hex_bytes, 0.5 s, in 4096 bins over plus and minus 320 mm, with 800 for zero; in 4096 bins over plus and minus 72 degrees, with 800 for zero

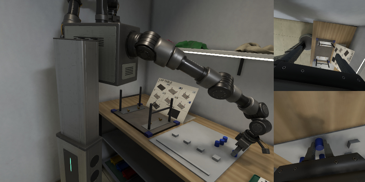R 574 546 750, -22 94 27, -78 0 -63, 26. L -201 -71 1339, 0 100 0, 83 0 55, 110. Base. Camera 573, 2 29 96, 100 -6 0

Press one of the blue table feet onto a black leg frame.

6968467817768037EAFEE800800800800800800000800800800
